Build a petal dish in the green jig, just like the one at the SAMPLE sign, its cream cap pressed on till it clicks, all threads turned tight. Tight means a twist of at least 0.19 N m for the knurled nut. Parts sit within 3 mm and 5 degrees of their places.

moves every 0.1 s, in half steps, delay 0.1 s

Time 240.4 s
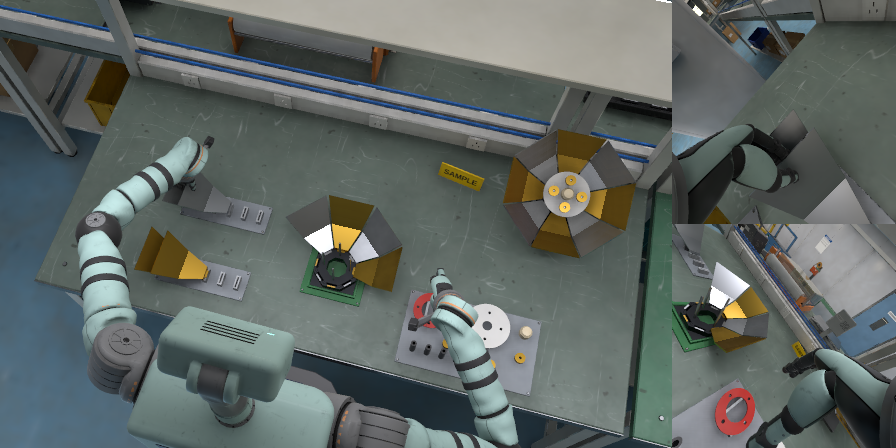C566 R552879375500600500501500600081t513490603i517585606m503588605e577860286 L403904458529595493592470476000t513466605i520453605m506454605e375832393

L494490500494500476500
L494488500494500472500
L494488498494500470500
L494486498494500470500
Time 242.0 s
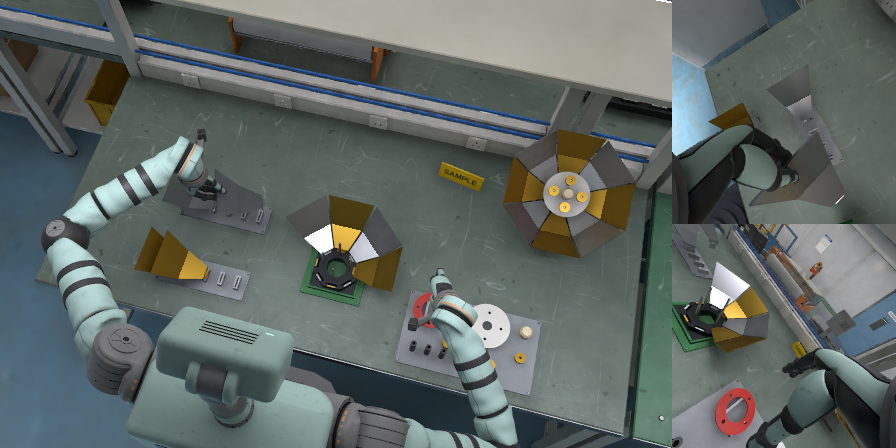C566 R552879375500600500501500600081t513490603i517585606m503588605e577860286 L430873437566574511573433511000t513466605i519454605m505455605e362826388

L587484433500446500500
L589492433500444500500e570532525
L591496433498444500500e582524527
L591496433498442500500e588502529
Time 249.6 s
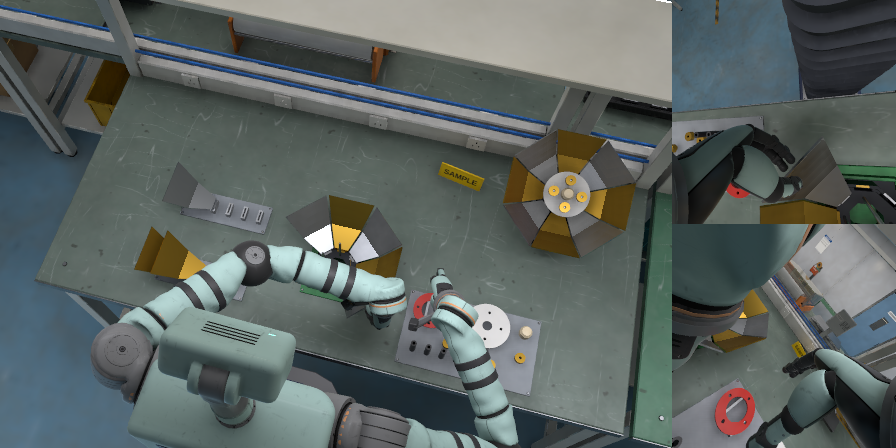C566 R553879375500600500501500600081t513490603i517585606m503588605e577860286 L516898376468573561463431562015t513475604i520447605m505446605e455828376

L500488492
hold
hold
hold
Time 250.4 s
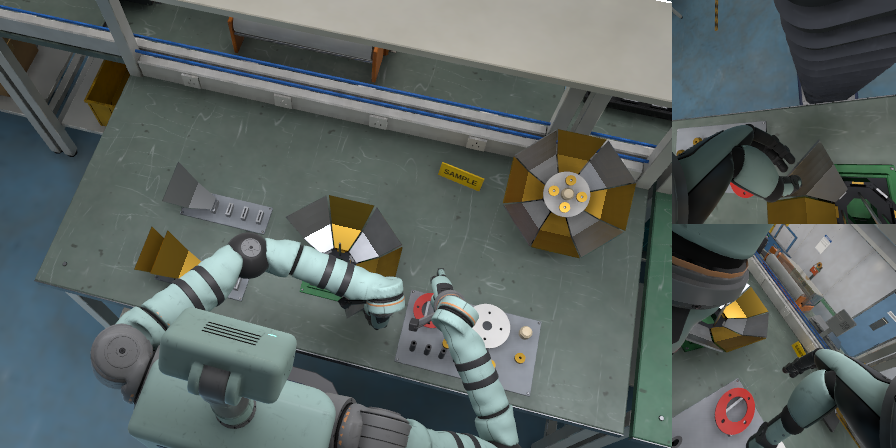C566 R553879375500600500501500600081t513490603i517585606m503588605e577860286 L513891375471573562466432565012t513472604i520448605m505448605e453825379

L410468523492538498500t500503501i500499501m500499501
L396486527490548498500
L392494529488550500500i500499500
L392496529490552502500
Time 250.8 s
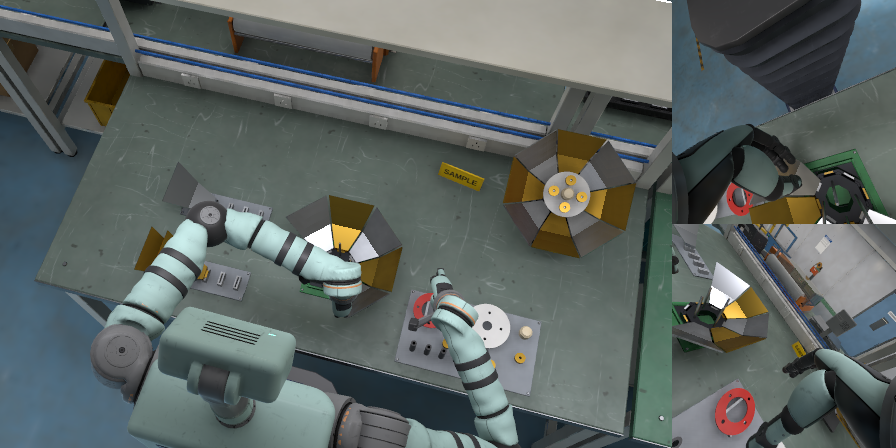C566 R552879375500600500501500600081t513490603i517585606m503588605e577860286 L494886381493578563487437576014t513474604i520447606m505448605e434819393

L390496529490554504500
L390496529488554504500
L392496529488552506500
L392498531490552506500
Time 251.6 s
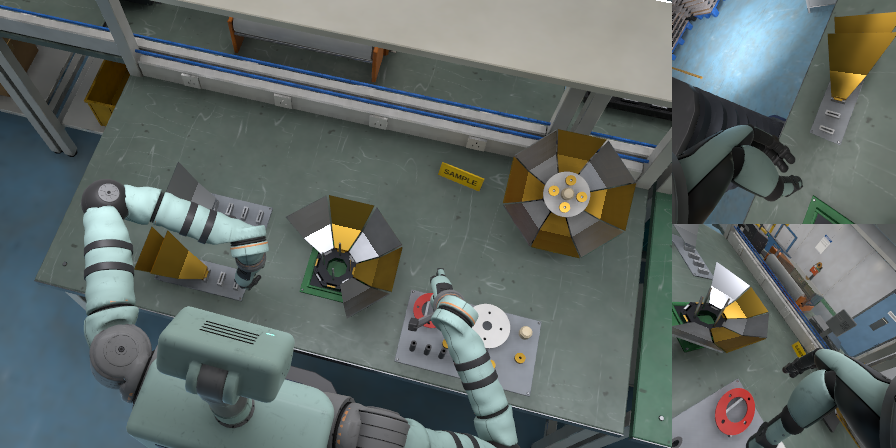C566 R552879375500600500501500600081t513490603i517585606m503588605e577860286 L449885394532587538554450568015t513474605i520447605m505447606e387807399

L394496531492554510500
L394496533494554510500
L394496533496554510500
L396496531498554512500
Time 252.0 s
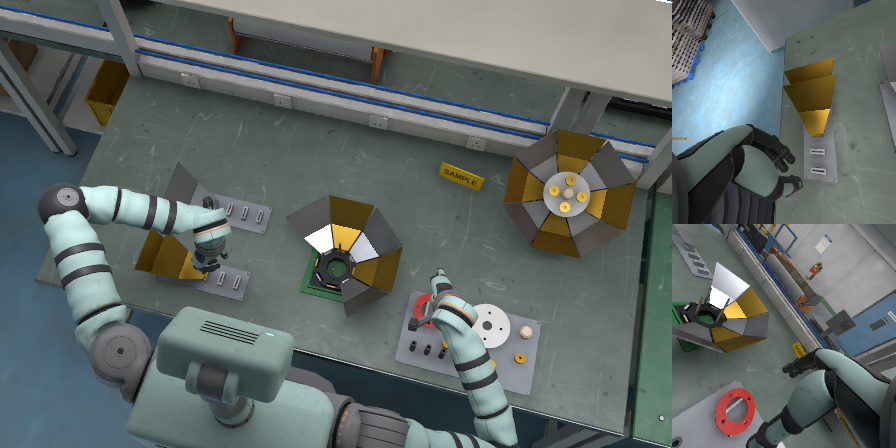C566 R552879375500600500501500600081t513490603i517585606m503588605e577860286 L426885401539590519580457542015t513474605i520447605m505447606e370799392

L396496531498554512500
L396496531498554512500
L396498531500552514500
L400498529502552512500
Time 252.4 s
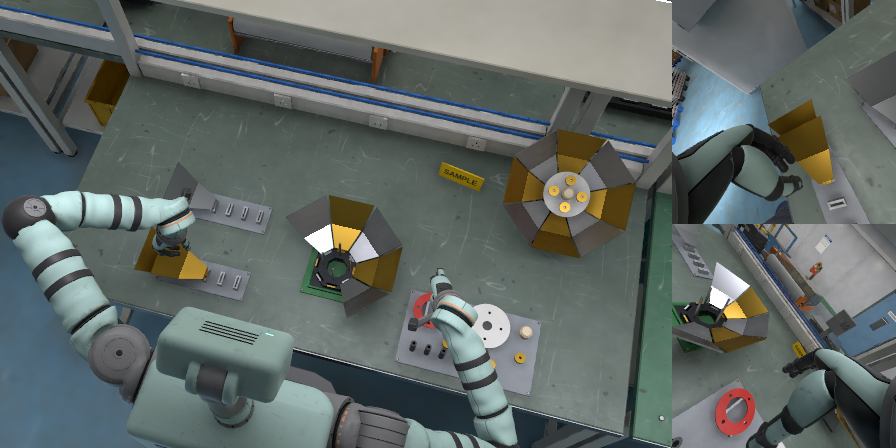C566 R552879375500600500501500600081t513490603i517585606m503588605e577860286 L403885408536593502593464506015t513474605i520447605m505447606e358793383

L416506523502544510500
L438516517502534508500
L468530510502520506500
L494538502502508504500
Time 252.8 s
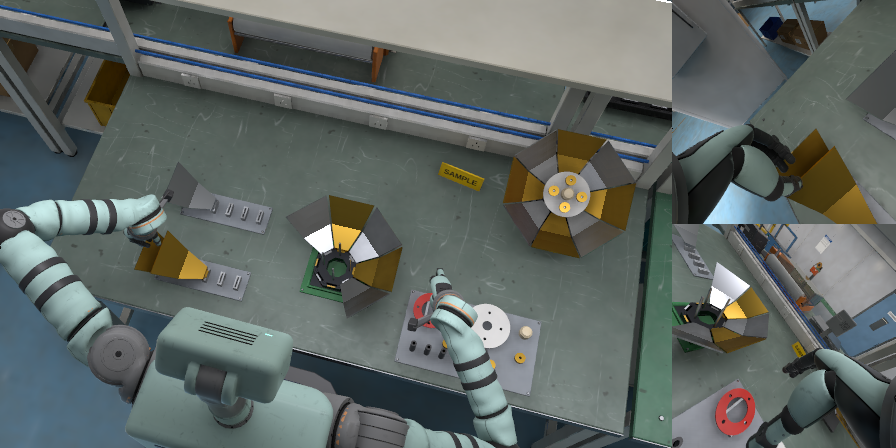C566 R552879375500600500501500600081t513490603i517585606m503588605e577860286 L387888413529595493593470478015t513474605i520447605m505447606e350792376

L504530498
L504518498
hold
L498500496
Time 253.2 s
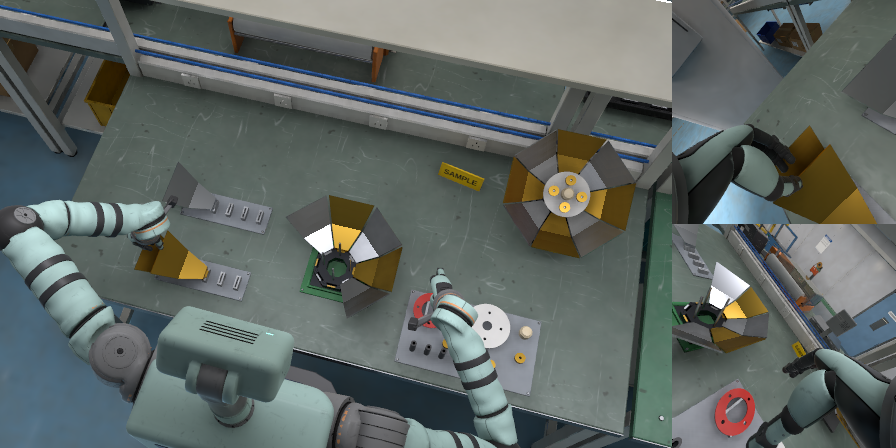C566 R552879375500600500501500600081t513490603i517585606m503588605e577860286 L388894413528596493593471476015t513474605i520447605m505447606e352796379

L498498496
hold
hold
hold
L502498498
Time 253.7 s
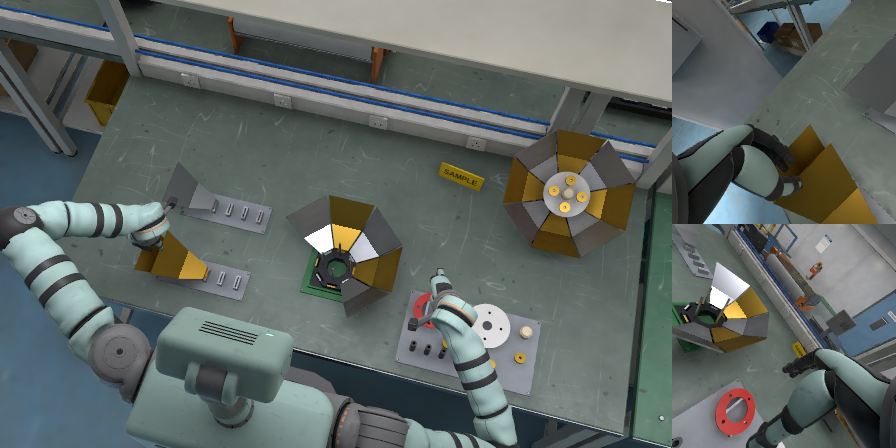C566 R552879375500600500501500600081t513490603i517585606m503588605e577860286 L387894413528596493593471476015t513474605i520447605m505447606e352796379

L502498498
hold
hold
L506516496500502500500
L510534494
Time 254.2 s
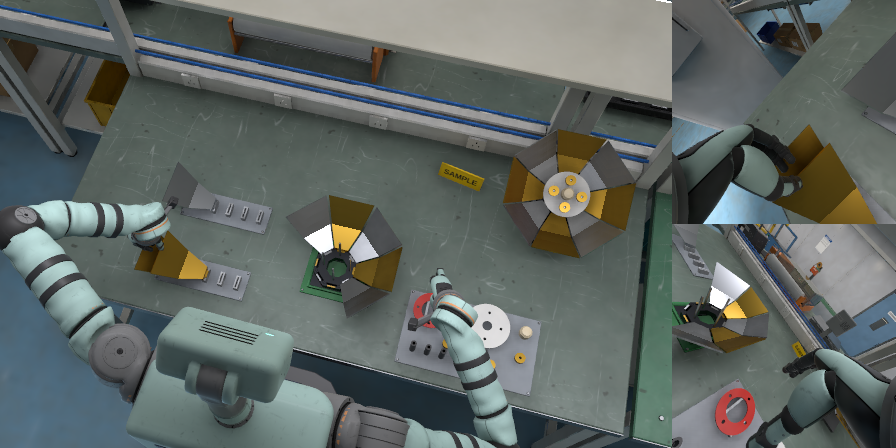C566 R552879375500600500501500600081t513490603i517585606m503588605e577860286 L388894413528596493593471476015t513474605i520447605m505447606e352796380

L510534496e518518520
L508528496e518512518
L508518496e512512512
L504510496
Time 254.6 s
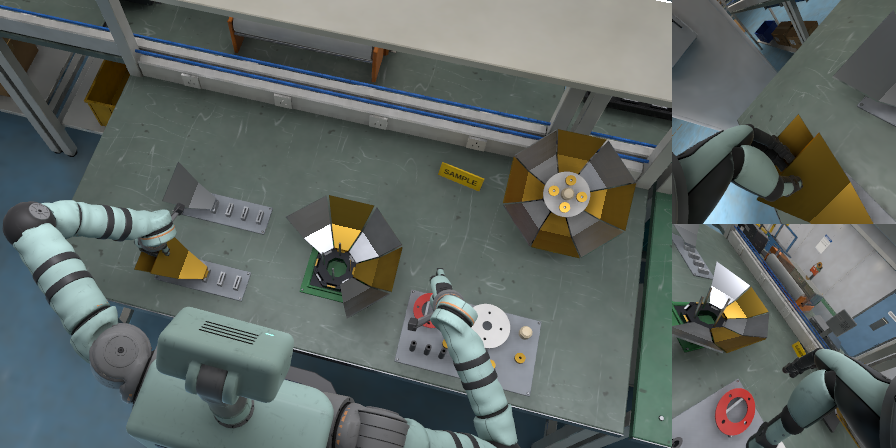C566 R552879375500600500501500600081t513490603i517585606m503588605e577860286 L390902412528596492593471475015t513474605i520447605m505447606e356800384

hold
hold
L500498498t500496500i500502500m500503500
Lt500494500i500505500m500506500
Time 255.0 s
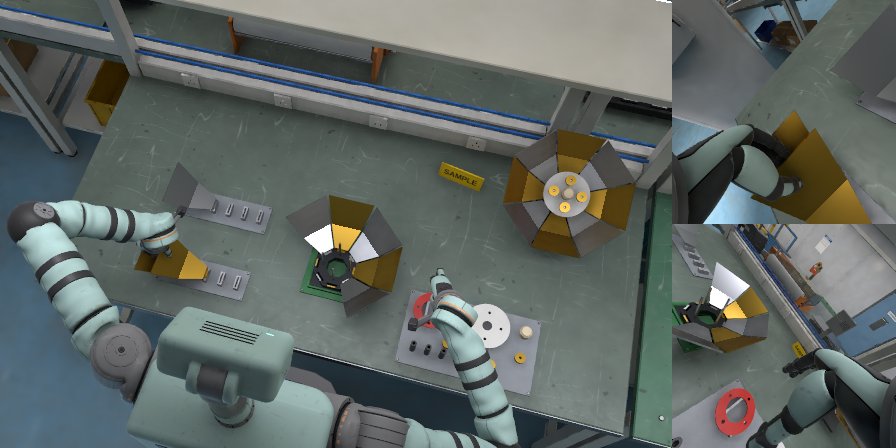C566 R552879375500600500501500600081t513490603i517585606m503588605e577860287 L390904412528596493593471475015t513474605i520447605m505447606e357801384

hold
Lt500494500i500505500m500506500
Lt500495500i500505500m500506500
Lt500495500i500505500
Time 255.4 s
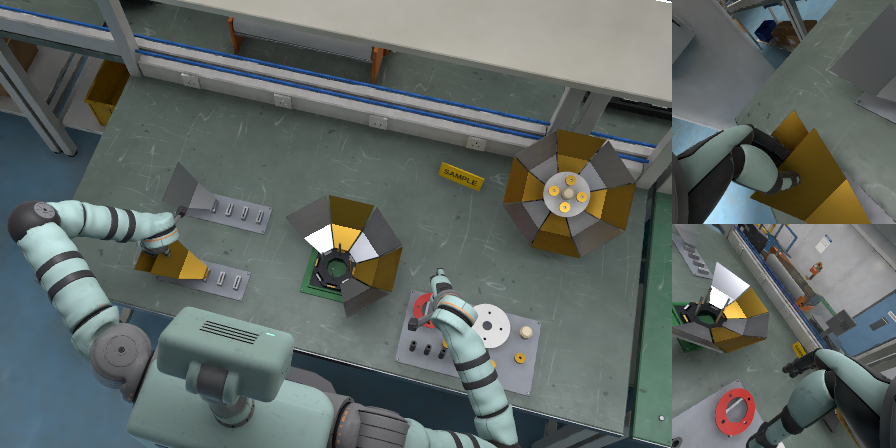C566 R552879375500600500501500600081t513490603i517585606m503588605e577860287 L391904412528596493593471475003t513469605i520452605m505454606e357801385

Lt500500499i500505500m500501499
Lt500494498i499502499m500503498
Lt501489496i498503498m500505497
Lt501486495i498503497
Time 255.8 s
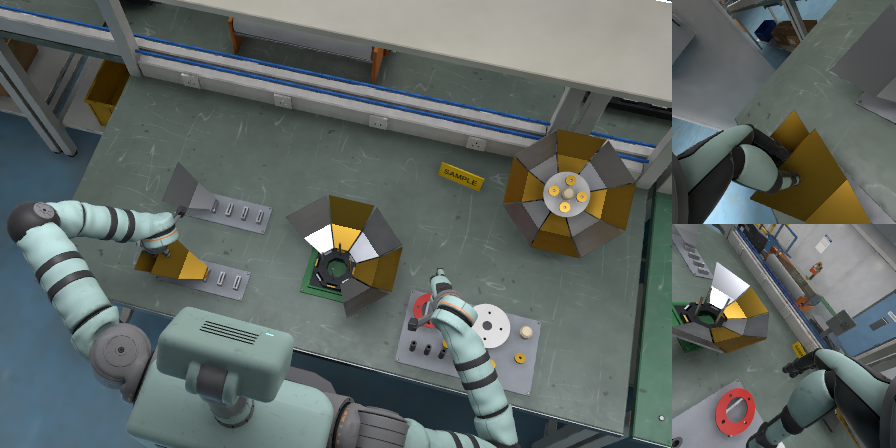C566 R552879375500600500501500600081t513490603i517585606m503588605e577860287 L390904412528596493593471475001t513469605i520455606m505455606e357801384

Lt501488496
Li500504498m499506497
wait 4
L496496498
hold
hold
L498496500500500496500
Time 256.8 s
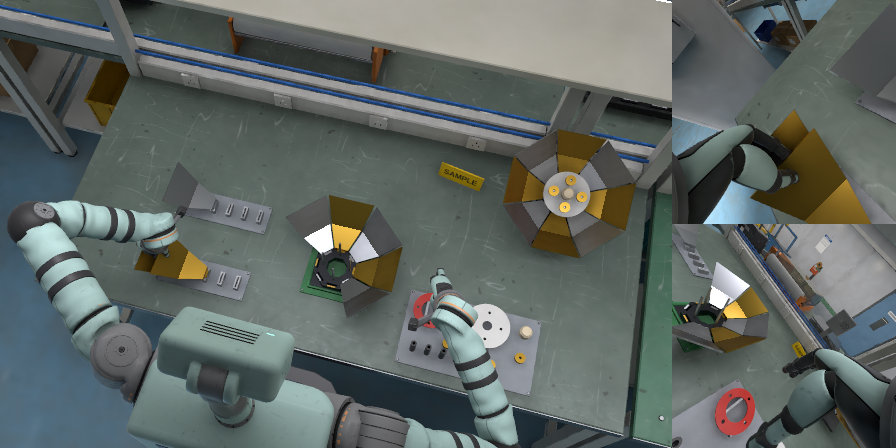C566 R552879375500600500501500600081t513490603i517585606m503588605e577860287 L390904412528596493593471475000t513467605i520454605m505455606e356801384

L496494500498500490500
L494492498496500484500
L494490498494500478500
L494490500492500472500
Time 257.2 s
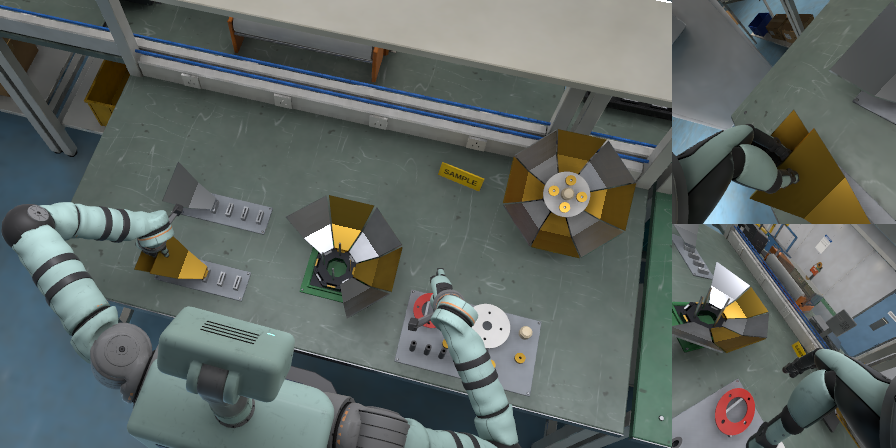C566 R552879375500600500501500600081t513490603i517585606m503588605e577860287 L390903411534593491590464476000t513467605i520454605m505455606e353801382

L494490500492500468500
L496488500494500468500
L500484498494498470500
L512472494494496476500
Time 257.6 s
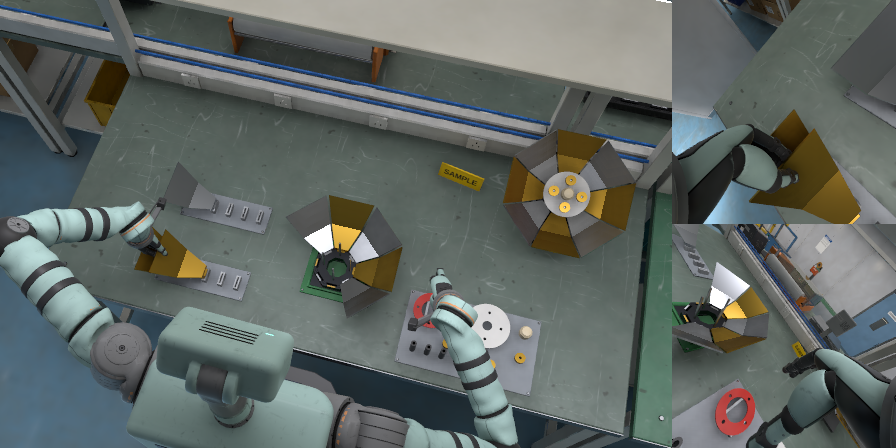C566 R552879375500600500501500600081t513490603i517585606m503588605e577860287 L390902412554583485580444479000t513466605i520455604m505455606e347801375

L526460488496492482500
L542444479498486490500
L556432473500484496500
L564428471500482498500
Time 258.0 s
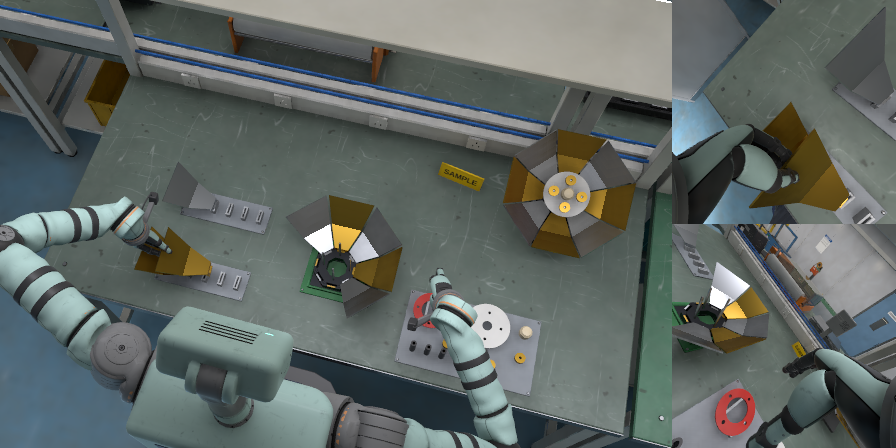C566 R552879375500600500501500600081t513490603i517585606m503588605e577860287 L396893409566574487573433486000t513467605i520455604m505456605e343798370

L568428471500478500500
L572436467498474500500e518476514
L578448465498470500500
L584464463500464500500
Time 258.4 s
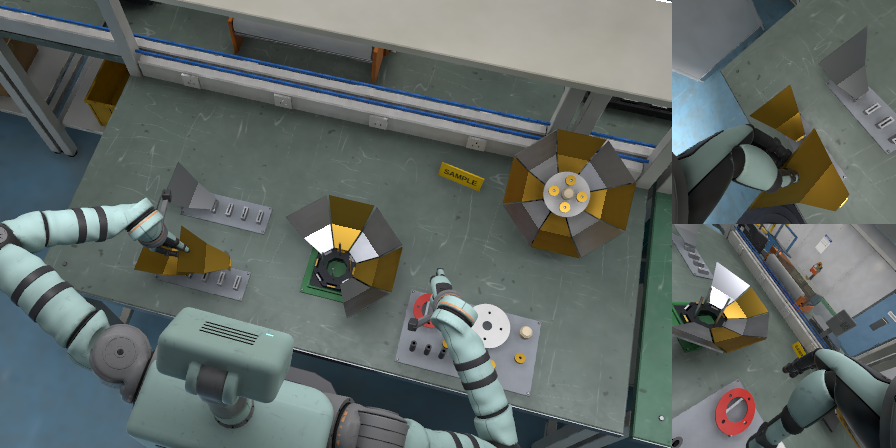C566 R552879375500600500501500600081t513490603i517585606m503588605e577860287 L411878403567574499574433498000t513467605i520455604m505456605e345793370

L589476461500460500500
L595486459500454500500
L597494457500450500500
L599496455498448500500e607510571
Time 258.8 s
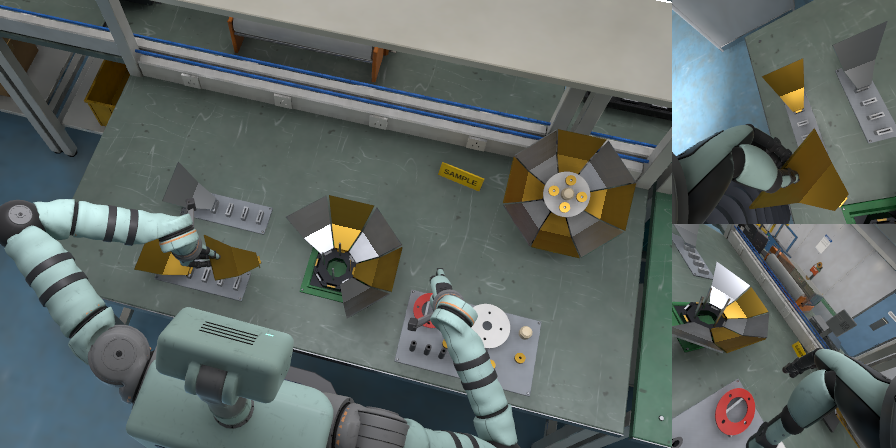C566 R552879375500600500501500600081t513490603i517585606m503588605e577860287 L431873395563575520572434521000t513467605i520455604m505456605e357792382

L599498453498448500500
L599498455500448500500
L599496457500448498500
L599496457498448498500
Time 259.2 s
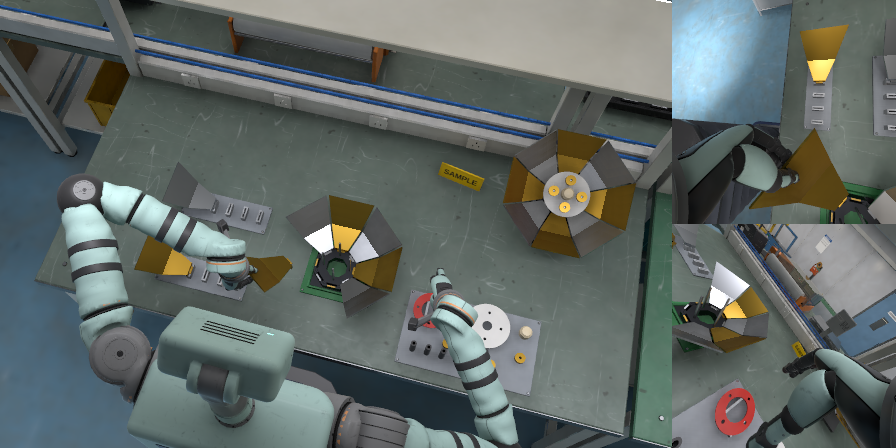C566 R552879375500600500501500600081t513490603i517585606m503588605e577860287 L453873386550576543558435548000t513467605i520455604m505456605e384796397

L599498457498448498500
L597500459500450498500
L590504463500454498500
L572516473498462498500
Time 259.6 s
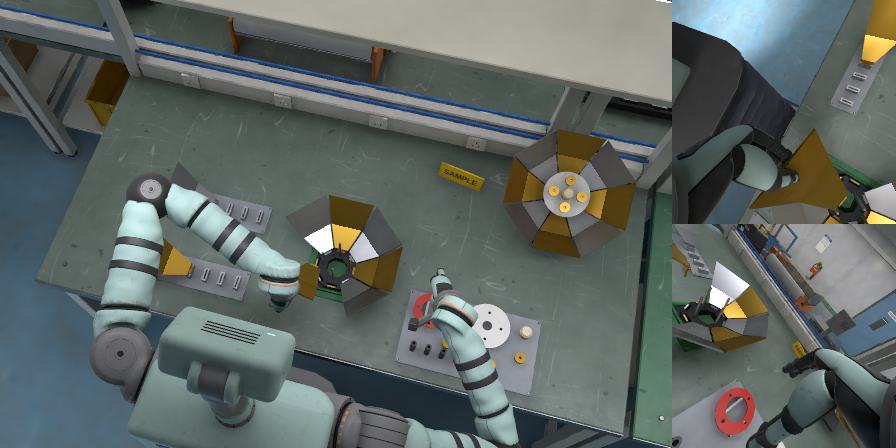C566 R553879375500600500501500600081t513490603i517585606m503588605e577860287 L475873377529576558535435567000t513467605i520455604m505456605e413802399

L550530483498474498500
L524548496500486498500
L506560504
L500562508
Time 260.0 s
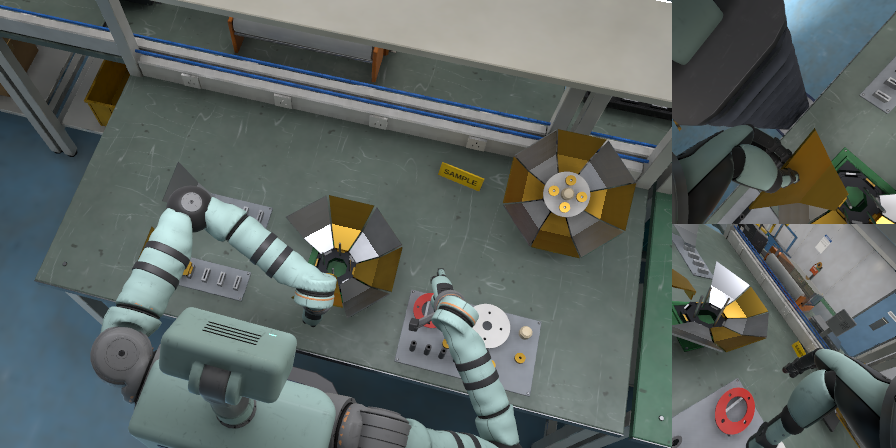C566 R553879375500600500501500600081t513490603i517585606m503588605e577860287 L487880373516576562520436574000t513467605i520455604m505456605e427810396

L498556508
L498540504
L496522502
L496510500
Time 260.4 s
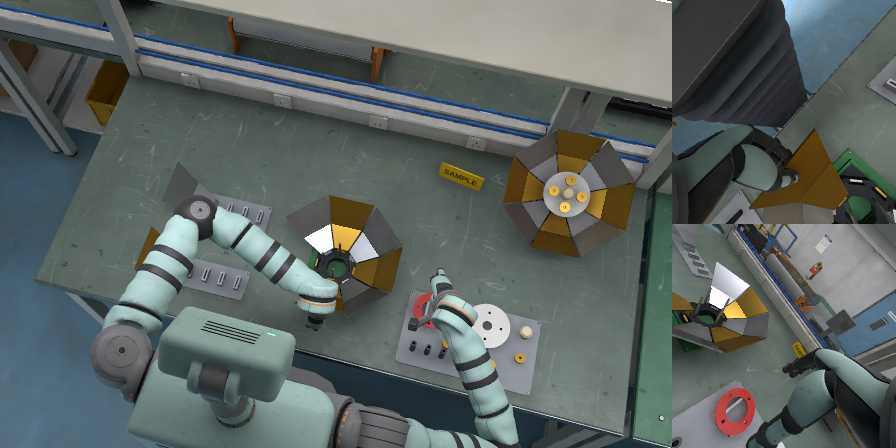C566 R552879375500600500501500600081t513490603i517585606m503588605e577860287 L488893375516576562520435574000t513467605i520455604m505456605e428818396

hold
hold
hold
L498504502504506506500
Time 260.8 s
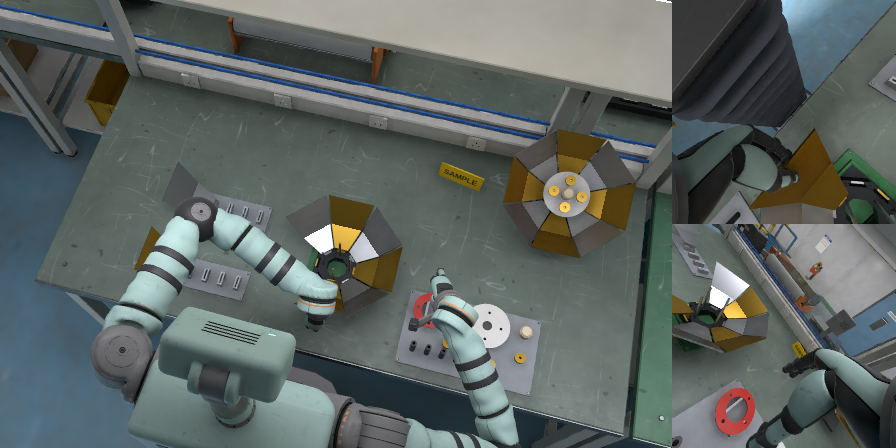C566 R553879375500600500501500600081t513490603i517585606m503588605e577860287 L488894375517576562520435574000t513467605i520455604m505456605e428819396

L498510504508510510500
L498508500506508506500
L498504498
L498504498
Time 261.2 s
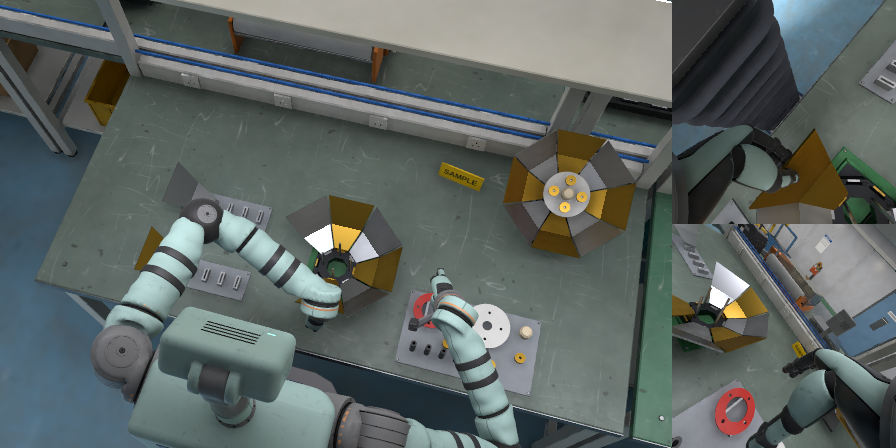C566 R553879375500600500501500600081t513490603i517585606m503588605e577860287 L488896376516575564526434570000t513467605i520455604m505456605e431819395

L496504498
L496504496500500500500
L496504496
L498502496
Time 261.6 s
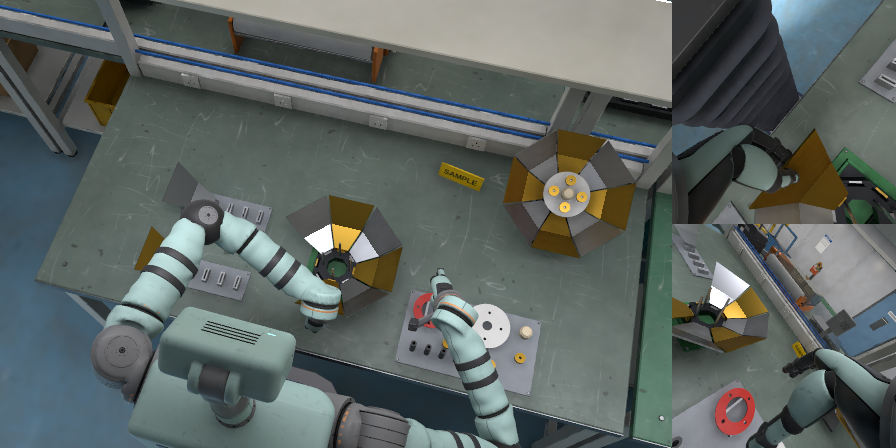C566 R552879375500600500501500600081t513490603i517585606m503588605e577860287 L487898375517575564527434570000t513467605i520455604m505456605e431820394

L500502496t501488496i499503500m500504499
L498504500
L498504502
L498500502
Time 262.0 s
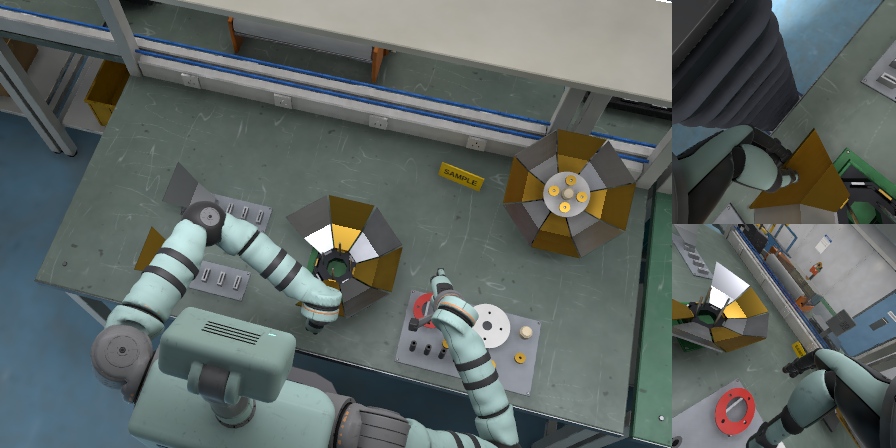C566 R553879375500600500501500600081t513490603i517585606m503588605e577860287 L488899375517575564527434570000t513466605i520454605m505456606e432821394

hold
hold
hold
L498502498
L498506500500500502500
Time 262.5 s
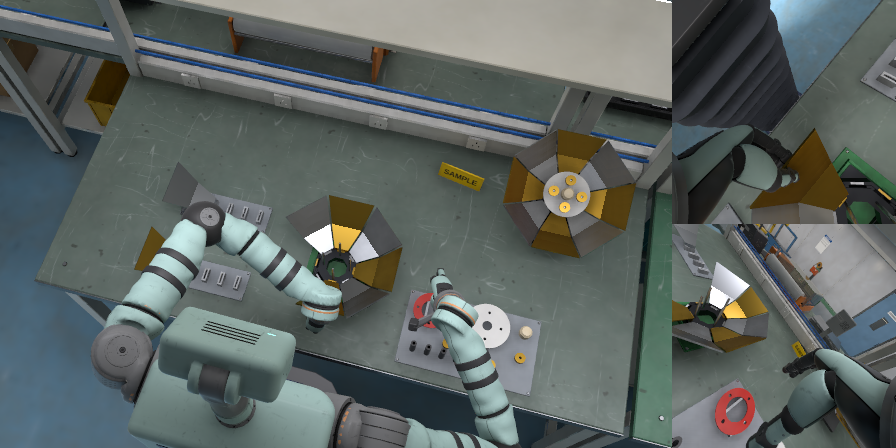C566 R553879375500600500501500600081t513490603i517585606m503588605e577860287 L488899376517575564527434570000t513466605i520454606m505455606e431821394

L498506500t500489496i499505498m500505497
L498506498
hold
hold
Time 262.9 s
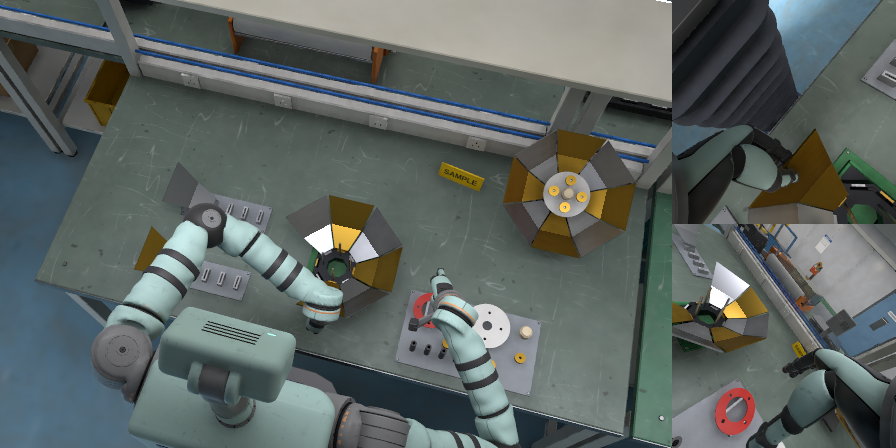C566 R553879375500600500501500600081t513490603i517585606m503588605e577860287 L488901376516575564527434570000t513466605i520455605m506456606e432822394

hold
Lt500494498i499502499m500502499
Lt499500500i500501500m500501500
Lt500501500i500499500m500499500
Lt500501500i500498500m500498500
Lt500502500i500497500m500497500
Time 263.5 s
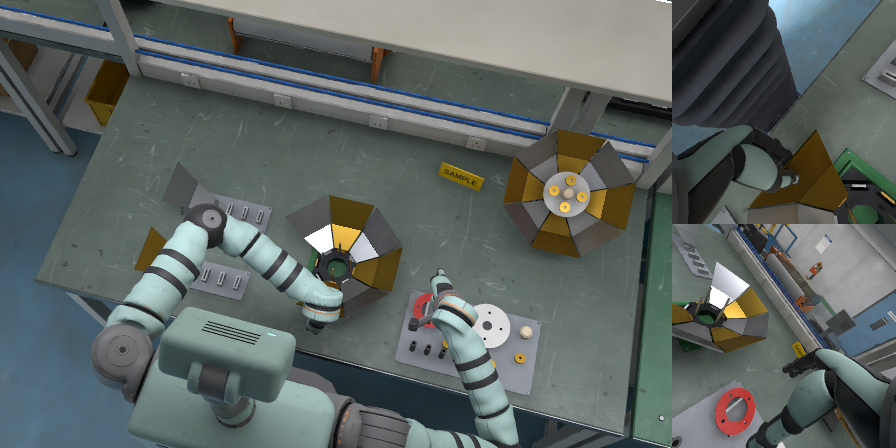C566 R553879375500600500501500600081t513490603i517585606m503588605e577860287 L488902376516575564527434570001t513468605i520454606m506455606e432823394

Lt500502500i500497500m500497500
Lt500507500i500493500m500492500
L498498500
Lm499495500
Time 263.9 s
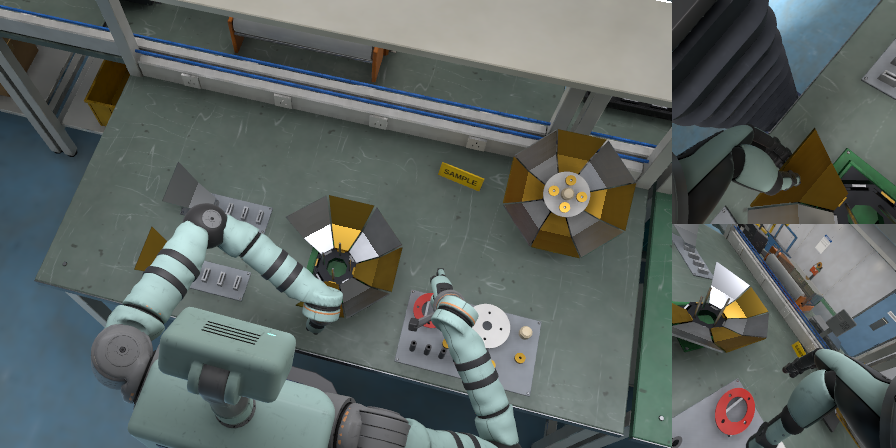C566 R553879375500600500501500600081t513490603i517585606m503588605e577860287 L488902376516575564527434570007t513470605i520450605m506451606e432823394

Li500499500
hold
hold
L496494496
L496488490
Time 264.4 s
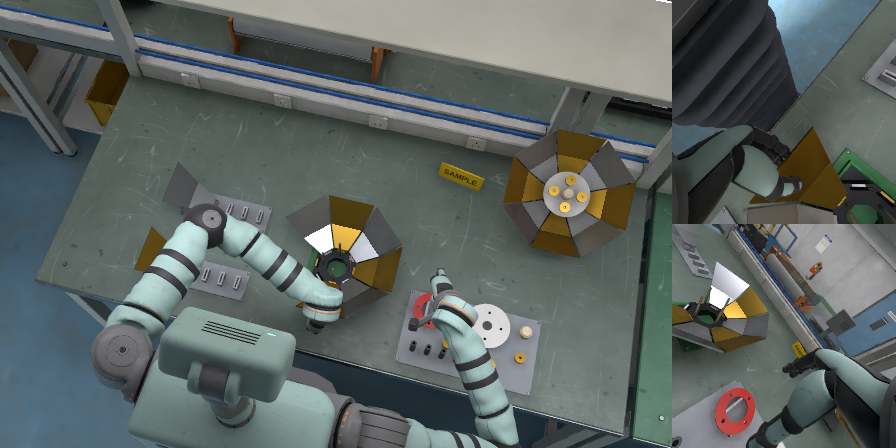C566 R553879375500600500501500600081t513490603i517585606m503588605e577860287 L488902376516575564527434570016t513475605i520446605m505446606e432823394

L494480484
L492472476
L492470476
L494476482
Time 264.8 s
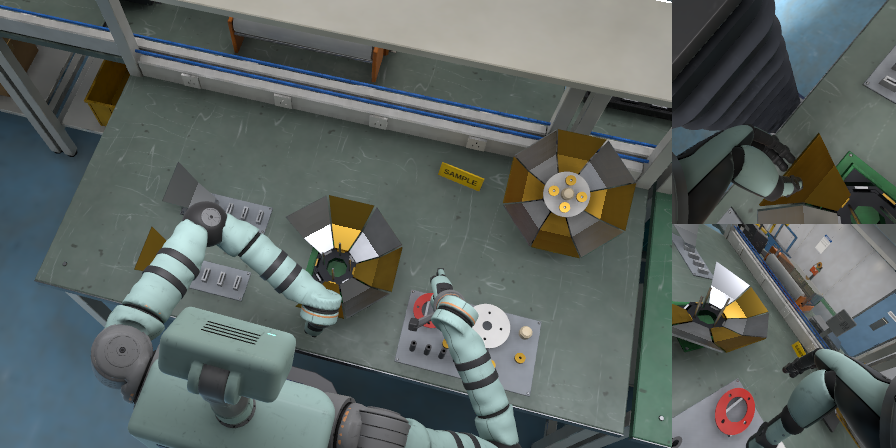C566 R553879375500600500501500600081t513490603i517585606m503588605e577860287 L487898373516575564527434570016t513475605i520446605m505446606e432820394

L496486488
hold
hold
hold
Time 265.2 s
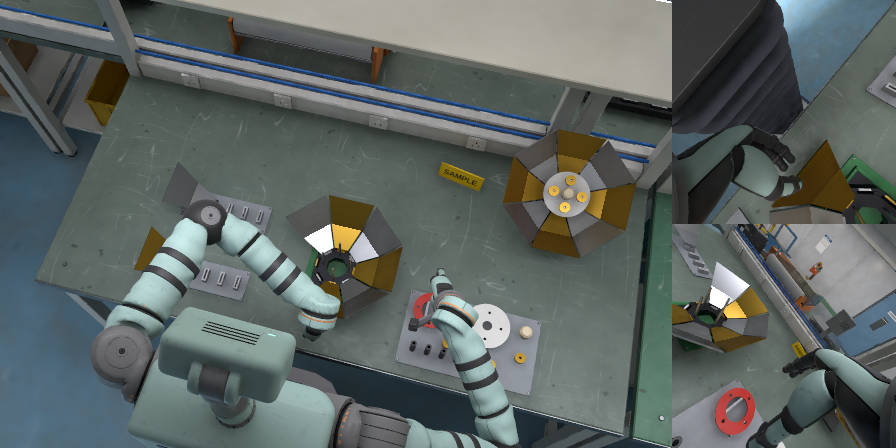C566 R553879375500600500501500600081t513490603i517585606m503588605e577860287 L486895370516575564527434570016t513475605i520446605m505446606e433818394

L490484506498502500500t500499499i500501500m500501499
L478468516498506500500
L462458531498510500500
L447458545496516502500
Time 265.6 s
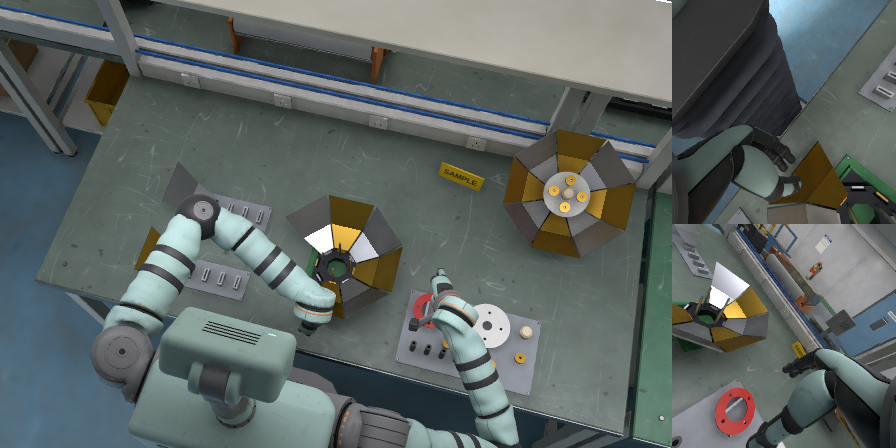C566 R553879375500600500501500600081t513490603i517585606m503588605e577860287 L483891373518576563530435570015t513474604i520447605m505447605e430816395

L433472559492526502500
L423488567490532504500
L419496571492532504500
L421496571492532504500
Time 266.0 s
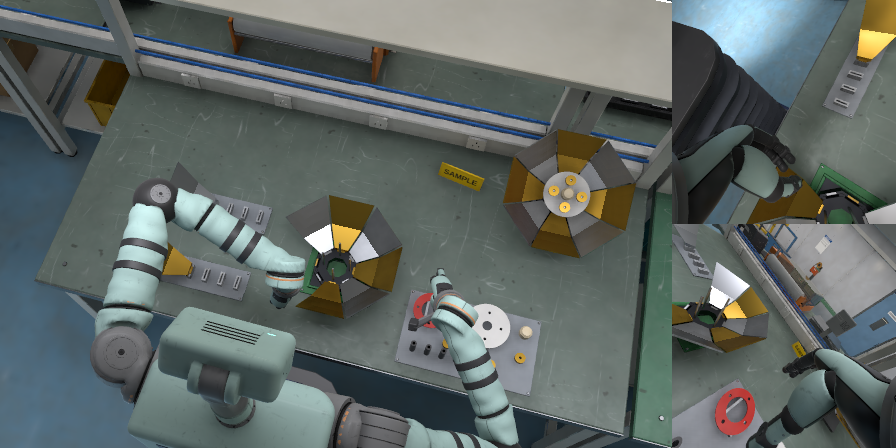C566 R552879375500600500501500600081t513490603i517585606m503588605e577860287 L469886386529580553545440566014t513474604i520447605m505447605e411808400

L421496569492534506500
L421494571494534506500
L421494571494534508500
L421496571494534508500
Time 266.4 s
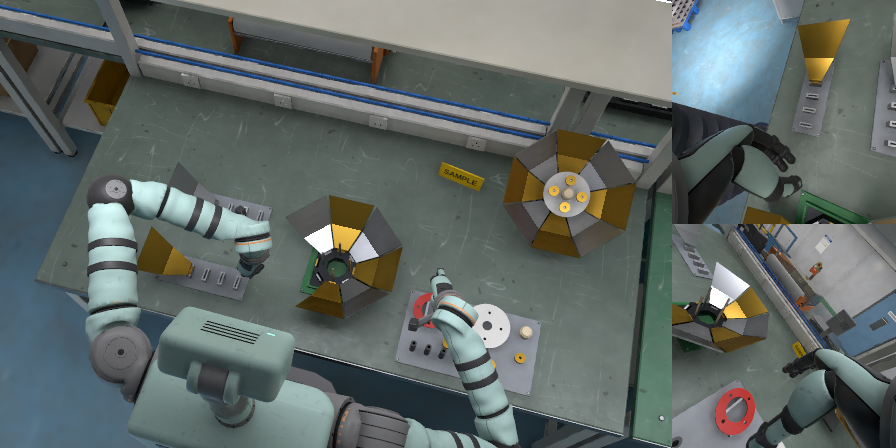C566 R552879375500600500501500600081t513490603i517585606m503588605e577860286 L451886402538584539563446555014t513474604i520447605m505447605e391802399

L423496571494534508500
L423496571494534508500e468478486
L423496571494534508500
L423494571496534510500
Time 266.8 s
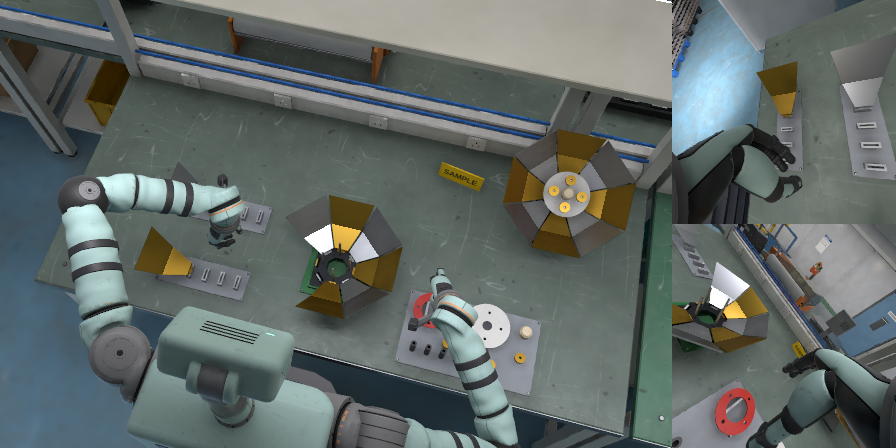C566 R552879375500600500501500600081t513490603i517585606m503588605e577860286 L434885418542588524579452539014t513474604i520447605m505447605e379797396

L423496569498534510500
L423496571498534510500
L423496571498534510500
L425496569498534510500
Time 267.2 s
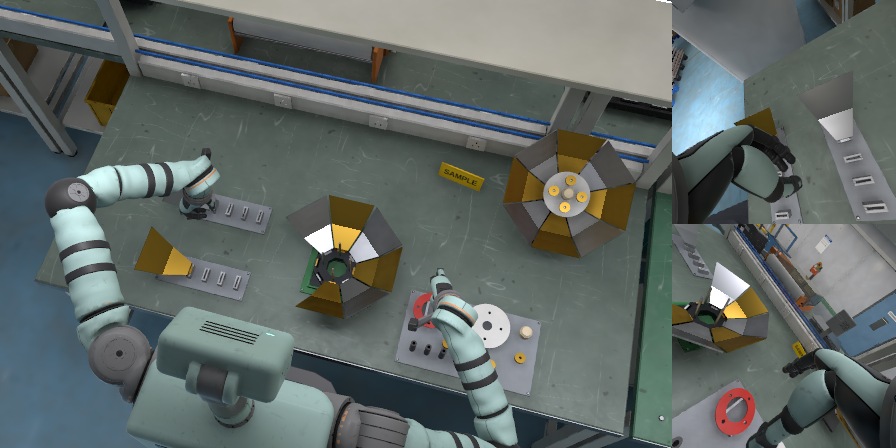C566 R552879375500600500501500600081t513490603i517585606m503588605e577860286 L417885434540591510589459518014t513474604i520447605m505447605e374795394

L425496569498534510500
L425494571500534510500
L427496569502534512500
L431498567502534512500
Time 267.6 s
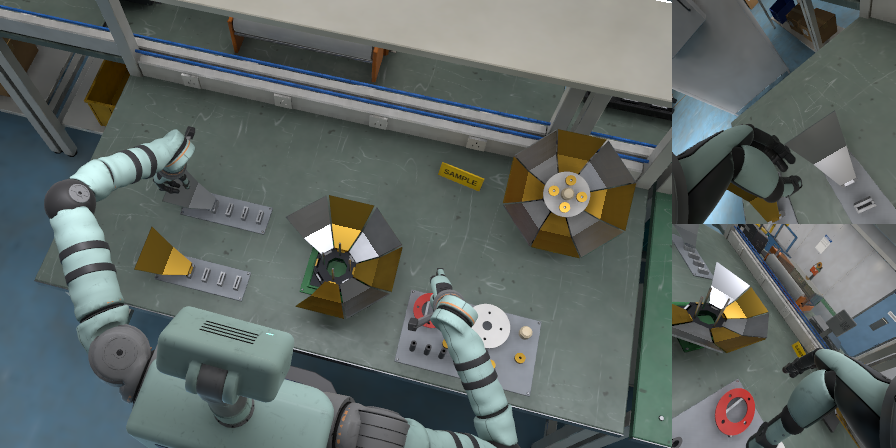C566 R552879375500600500501500600081t513490603i517585606m503588605e577860286 L400885450535594498594465495014t513474604i520447605m505447605e374797394

L443506557502528508500
L461518541502522506500
L482532520502512504500
L500538506502504502500
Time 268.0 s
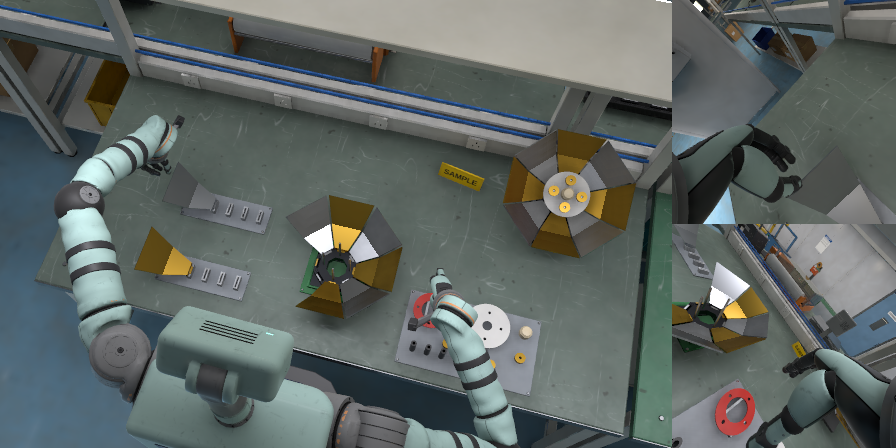C566 R552879375500600500501500600081t513490603i517585606m503588605e577860286 L388888461529595492593470477014t513474604i520447605m505447605e376803395

L508530500502502502500
L506518498
L504508496
hold
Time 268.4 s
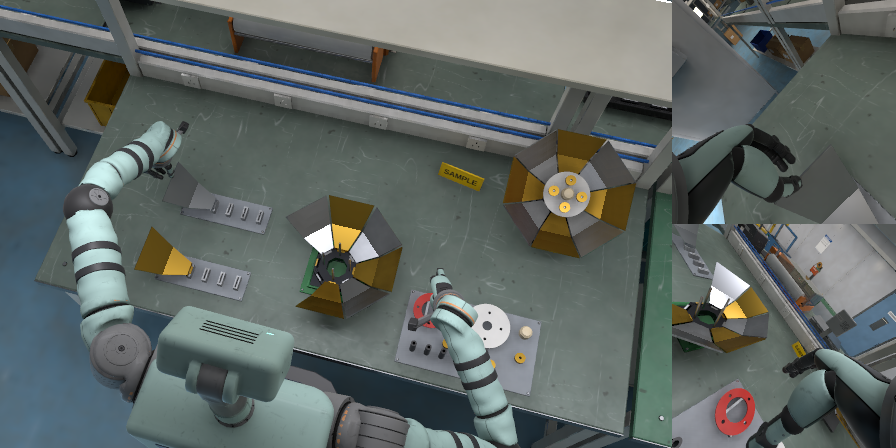C566 R552879375500600500501500600081t513490603i517585606m503588605e577860286 L389894461528596492593471475014t513474604i520447605m505447605e378808397

hold
hold
L508514496
L514532494502500500500
L512534494
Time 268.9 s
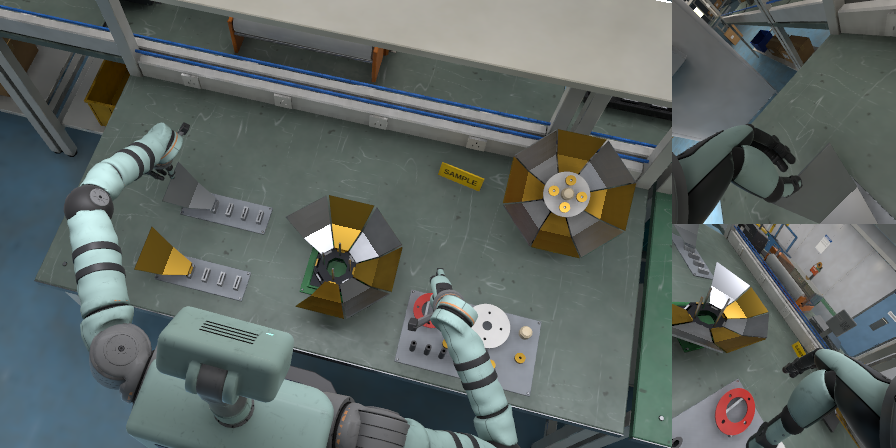C566 R552879375500600500501500600081t513490603i517585606m503588605e577860286 L390896461528596492593471476014t513474604i520447605m505447605e378809397

L508530494
L506520496
L504510496
L502504496
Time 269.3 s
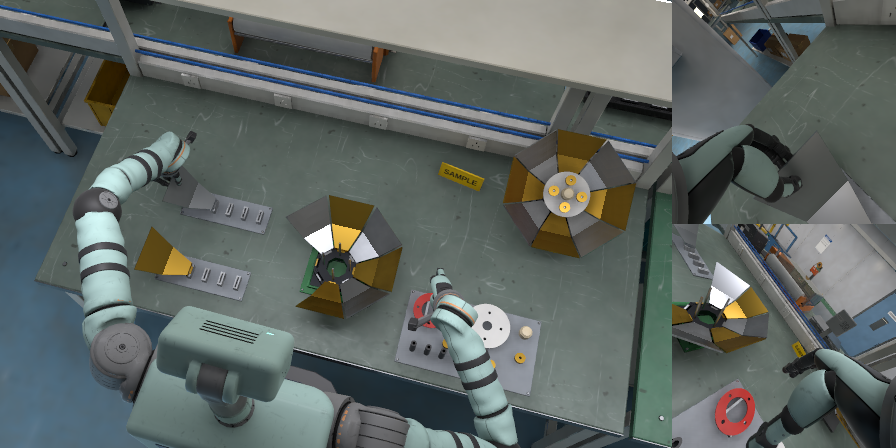C566 R552879375500600500501500600081t513490603i517585606m503588605e577860286 L392903460528596493593472475014t513474604i520447605m505447605e381814397

hold
hold
Lt500499500i500503500m500502500
Lt500497500i500505500m500504500
L498496498i500505500
